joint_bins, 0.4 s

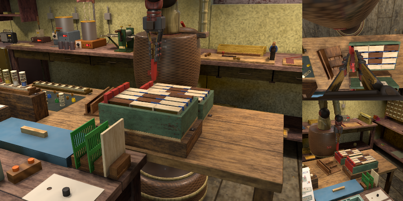R joints -12 -15 46 128 -1 21 12, 307 58 962, -1 -1 -100, 0 100 -1, 13. Torso joints 296. Base. Camera 1450 569 1211, -85 -40 -35, -42 91 -2

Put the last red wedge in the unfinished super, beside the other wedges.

128 129 130 127 128 126 128 14 128 128 128 128
